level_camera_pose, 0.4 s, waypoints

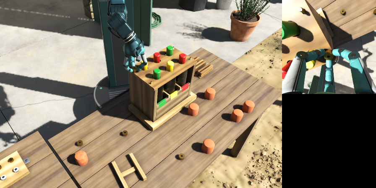R -34 744 897, 0 100 -1, -96 0 27, 24, tips 0 -21 151, 17 10 151, -17 10 152. Base. Camera 1037, 0 72 70, 100 0 0
R492686474500600499404500527024t500500500i500500500m500500500 B500500500

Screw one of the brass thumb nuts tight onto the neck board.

R492686474500600500438500578007t500505499i493496497m509496496
